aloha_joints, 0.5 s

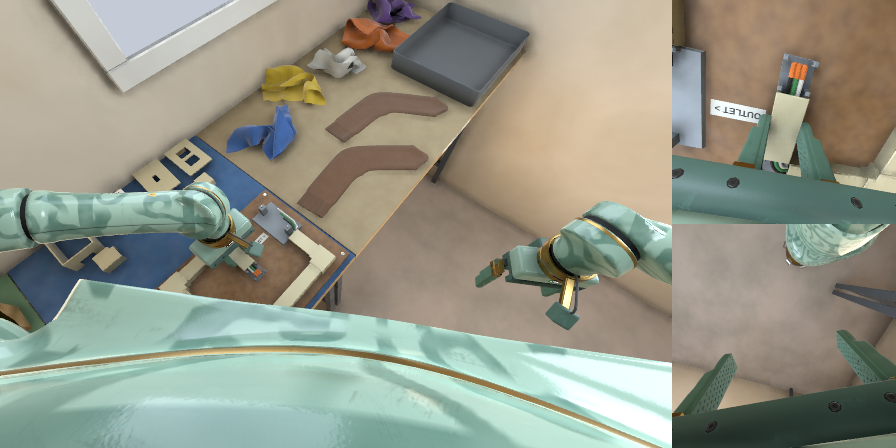R joints 58 71 -94 129 -146 83 -140, 276 -299 114, -1 0 -100, 0 100 0, 110. L joints 43 57 -87 115 70 -82 148, 290 258 31, 1 1 -100, -85 53 0, 30. Torso joints 469. Base. Camera 91 8 646, 45 6 -89, 14 -99 0
[0.751, 0.989, -1.516, 2.008, 1.226, -1.423, 2.576, 0.27, 1.013, 1.240, -1.637, 2.250, -2.556, 1.452, -2.440, 1.00, 0.469, 0.000, 0.000, 0.000]

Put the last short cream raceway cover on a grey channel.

[0.750, 0.993, -1.516, 2.017, 1.215, -1.424, 2.584, 0.37, 1.013, 1.239, -1.637, 2.249, -2.557, 1.452, -2.440, 1.00, 0.469, 0.000, 0.000, 0.000]
